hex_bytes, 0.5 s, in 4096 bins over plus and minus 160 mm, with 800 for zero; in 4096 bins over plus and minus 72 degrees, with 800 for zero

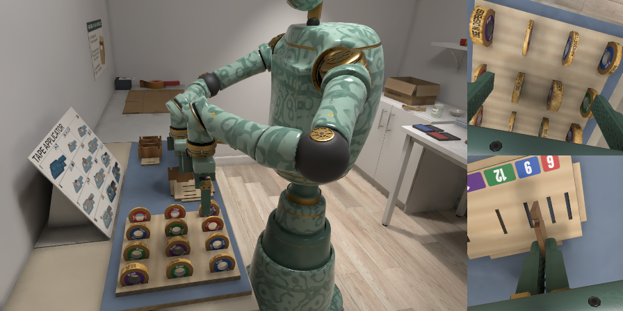R -153 495 931, -1 100 1, 20 1 -98, 4. L -64 431 671, 0 100 0, 23 0 -97, 110. Base. Camera 602, 2 43 90, 100 -4 0

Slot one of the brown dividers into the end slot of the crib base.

8D99BA8DE800800800FFD800800800800800800000800800800
